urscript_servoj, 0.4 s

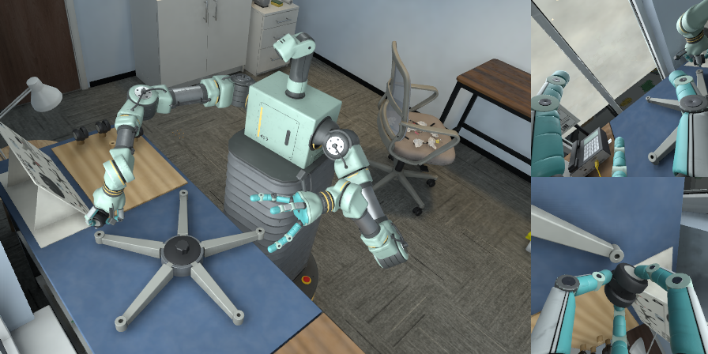R joints 97 25 -109 70 113 -100 139, 643 -252 111, 15 -31 -94, 44 -83 34, 40, tips 0 -20 145, 28 16 145, -27 15 146. L joints 24 54 7 144 -143 71 -85, 477 250 366, 88 -47 -8, -47 -88 -4, 142, tips 0 82 147, 71 -41 147, -71 -41 147. Torso joints 338. Base. Camera 1128 633 1172, -64 -40 -66, -62 78 12
servoj([1.6851, 0.4334, -1.8953, 1.2187, 1.9667, -1.7511, 2.4321]) # right
rq_move(184) # right
set_thumb([0.000, -0.020, 0.145]) # right
set_index([0.028, 0.016, 0.145]) # right
set_middle([-0.027, 0.015, 0.146]) # right
servoj([0.4275, 0.9376, 0.1282, 2.5199, -2.5043, 1.2336, -1.4757]) # left
rq_move(0) # left
set_thumb([0.000, 0.082, 0.147]) # left
set_index([0.071, -0.041, 0.147]) # left
set_middle([-0.071, -0.041, 0.147]) # left
set_torso([0.338])
set_base([0.000, 0.000, 0.0000])

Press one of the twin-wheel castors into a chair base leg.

servoj([1.6787, 0.4225, -1.8955, 1.2102, 1.9632, -1.7477, 2.4347]) # right
rq_move(210) # right
set_thumb([0.000, 0.000, 0.135]) # right
set_index([-0.008, 0.000, 0.125]) # right
set_middle([0.009, 0.000, 0.126]) # right
set_base([0.000, 0.000, 0.0003])
